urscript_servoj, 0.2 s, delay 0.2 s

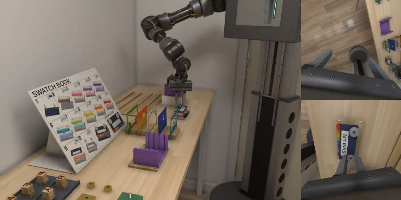R joints 65 41 -110 118 -65 -34 -69, 331 -264 49, 0 0 -100, 79 -61 0, 22. L joints 135 32 -133 89 -75 37 138, 551 349 480, 0 0 -100, 0 -100 0, 110. Torso joints 897. Base. Camera 1280 706 494, -59 -75 -30, -79 62 0
servoj([1.1266, 0.7107, -1.9247, 2.0672, -1.1364, -0.5932, -1.1993]) # right
rq_move(204) # right
servoj([2.3512, 0.5641, -2.3261, 1.5615, -1.3091, 0.6402, 2.4027]) # left
rq_move(0) # left
set_torso([0.897])
set_base([0.000, 0.000, 0.0000])

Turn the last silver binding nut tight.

servoj([1.0855, 0.7254, -1.8602, 2.0641, -1.1720, -0.5992, -0.2747]) # right
rq_move(215) # right
set_base([0.000, 0.000, 0.0003])
